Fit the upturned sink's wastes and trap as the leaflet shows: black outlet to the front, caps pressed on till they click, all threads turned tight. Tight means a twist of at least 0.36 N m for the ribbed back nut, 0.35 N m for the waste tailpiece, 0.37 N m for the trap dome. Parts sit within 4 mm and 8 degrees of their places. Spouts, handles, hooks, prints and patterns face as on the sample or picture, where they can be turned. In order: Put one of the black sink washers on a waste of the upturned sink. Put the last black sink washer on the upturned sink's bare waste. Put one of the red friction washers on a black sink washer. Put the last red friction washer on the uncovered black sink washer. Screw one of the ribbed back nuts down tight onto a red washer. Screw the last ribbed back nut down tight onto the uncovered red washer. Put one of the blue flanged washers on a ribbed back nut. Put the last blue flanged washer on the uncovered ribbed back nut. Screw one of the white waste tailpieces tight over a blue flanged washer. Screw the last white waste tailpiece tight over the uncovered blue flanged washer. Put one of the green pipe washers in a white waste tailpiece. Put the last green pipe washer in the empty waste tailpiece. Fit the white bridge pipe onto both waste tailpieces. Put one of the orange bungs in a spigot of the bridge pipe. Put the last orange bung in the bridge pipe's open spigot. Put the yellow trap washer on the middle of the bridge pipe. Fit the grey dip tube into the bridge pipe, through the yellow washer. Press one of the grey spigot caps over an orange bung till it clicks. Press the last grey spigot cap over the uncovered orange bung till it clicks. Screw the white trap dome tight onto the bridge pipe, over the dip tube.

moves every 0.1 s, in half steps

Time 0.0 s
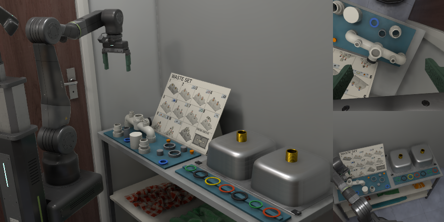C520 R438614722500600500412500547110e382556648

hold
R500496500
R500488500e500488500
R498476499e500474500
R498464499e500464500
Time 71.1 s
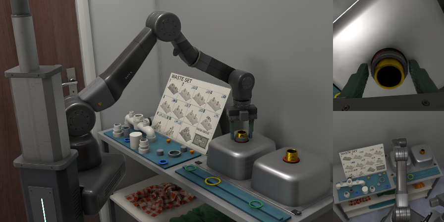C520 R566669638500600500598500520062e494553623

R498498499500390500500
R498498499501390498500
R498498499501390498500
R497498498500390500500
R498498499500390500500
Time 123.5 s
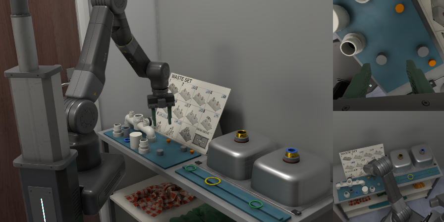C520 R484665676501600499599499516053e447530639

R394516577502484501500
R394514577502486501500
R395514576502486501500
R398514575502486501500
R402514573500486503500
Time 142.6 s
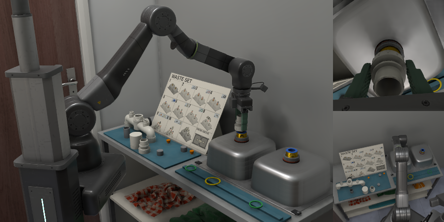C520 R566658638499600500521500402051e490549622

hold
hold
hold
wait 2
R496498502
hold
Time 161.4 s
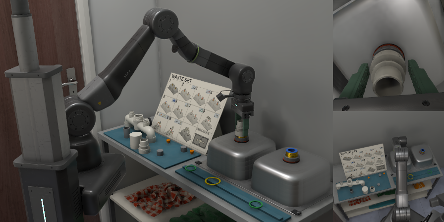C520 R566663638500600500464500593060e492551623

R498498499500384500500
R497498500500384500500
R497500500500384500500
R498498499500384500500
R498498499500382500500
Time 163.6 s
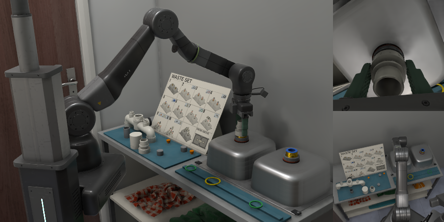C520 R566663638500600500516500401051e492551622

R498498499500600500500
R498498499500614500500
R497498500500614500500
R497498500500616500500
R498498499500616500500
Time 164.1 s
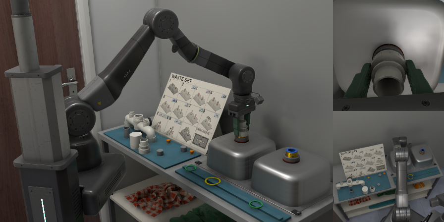C520 R566663638500600500419500441051e492551622

R498498499500616500500
R498498499500616500500
R496498499500616500500
R496498499500618500500
R496498499500618500500
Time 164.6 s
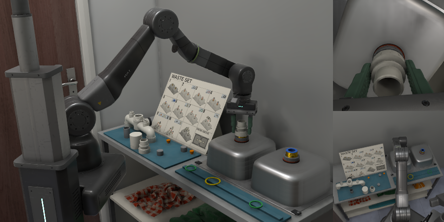C520 R566663638500600500412500548051e492551622

R496498499500616500500
R496498499500616500500
R496498499500616500500
R496498499500616500500
R496498499500616500500
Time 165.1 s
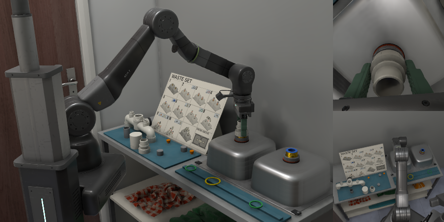C520 R566663638500600500504500600051e492551622

R497498500500616500500
R497498500500616500500
R497498500500616500500
R497498500500616500500
R497498500500616500500
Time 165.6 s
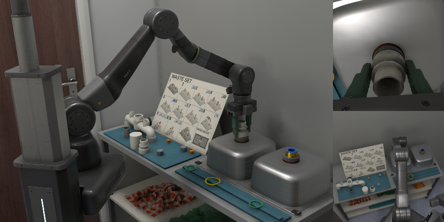C520 R566664638500600500592500540051e492551623

R497498500500616500500
R497498500500616500500
R497498500500618500500
R497498498500622500500
R497498498500614500510
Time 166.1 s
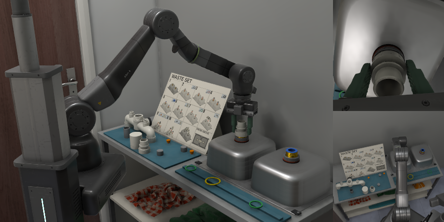C520 R566664638500600500579500438052e492551623

R496498499501576498507
hold
R496498499500510500500
hold
hold
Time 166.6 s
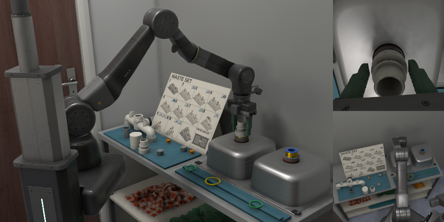C520 R566663638500600500563500422059e492551623

R498500499500496500500
R498498499500464500500
R498498499500428500500
R498498499500414500500
R498498499500412500500
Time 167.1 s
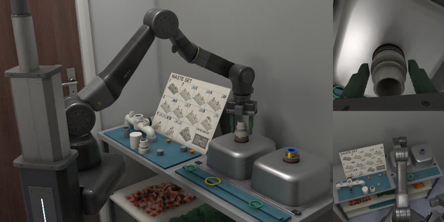C520 R566664638500600500594500465059e492551623

R498498499500412500500
R498498499500418500478
R498498499500450500500
hold
hold
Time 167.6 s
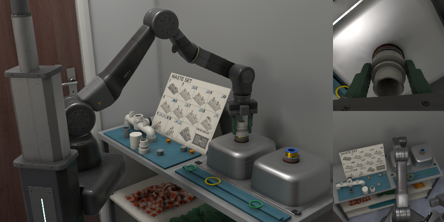C520 R566664638500600500599500512051e492551623

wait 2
R497498500500504500500
R497498500500524500500
R498498499500544500500
R497498498500536500500
R497498498501520498500
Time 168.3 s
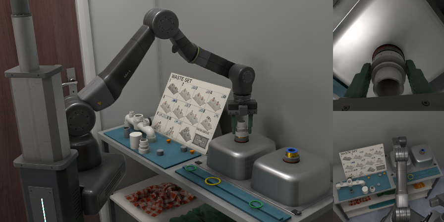C520 R566664638500600499600500495051e492551623

hold
R497498498500508500500
hold
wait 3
R497498498500506500512
hold
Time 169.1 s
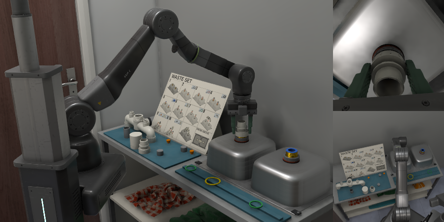C520 R566664638500600500600500493051e492551623

hold
hold
hold
hold
R497486500
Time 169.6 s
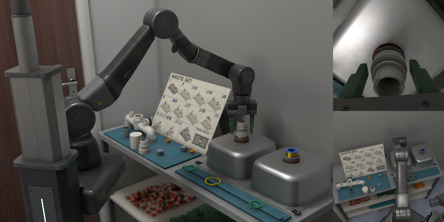C520 R566663638500600500600500491063e492551622

R497466500
R498450499
R498442499
R492436501500488500500
R482426506500464500500
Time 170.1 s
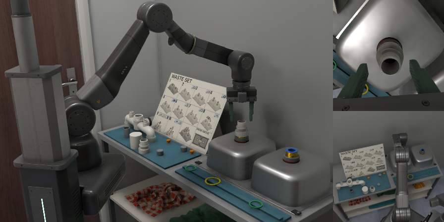C520 R565648638500600500600500498063e487545621

R458434515500442500503
R425456525500428500500
R404482532500418500500
R399502535500414500500
R402516535499412502500
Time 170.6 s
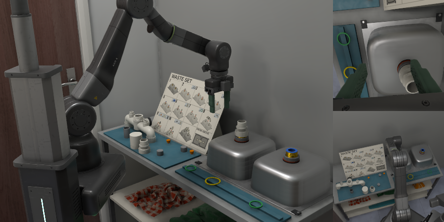C520 R543642646501600500575500567066e471533621

R403524533499412502500
R406528533502412501500
R407532531502412501500
R410534531500412500500
R410536531500412500500
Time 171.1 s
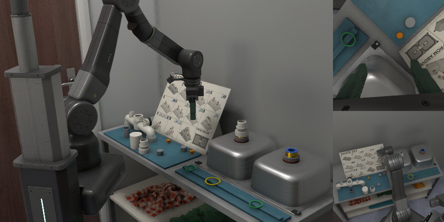C520 R517651656500600500498500600066e459528625

R410536531500414500500
R410538531500414500500
R410538531499412502500
R410538531499412502500
R409540533502412501500
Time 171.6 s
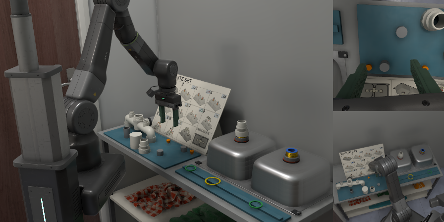C520 R492662665500600499424501565066e450528633

R407542531502412501500
R407546531500414500500
R406548533500416500500
R419544528502426501500
R442536519502446501500
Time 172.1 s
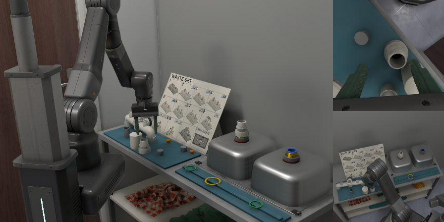C520 R469675674500600500400500494066e441532646

R467524510502468501500
R488510503
R497500500500498500500
hold
hold
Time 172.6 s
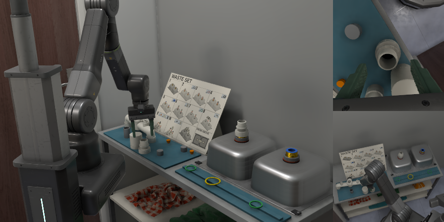C520 R466677675500600500401500484066e439534649

R500518497
R500538497
R500542497
R500538500
R500536500
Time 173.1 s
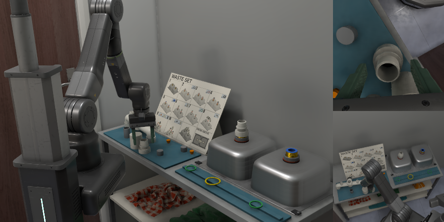C520 R466687675500600500401500484066e442540656

R500534497
R500530497
R498526499
R498516499
hold
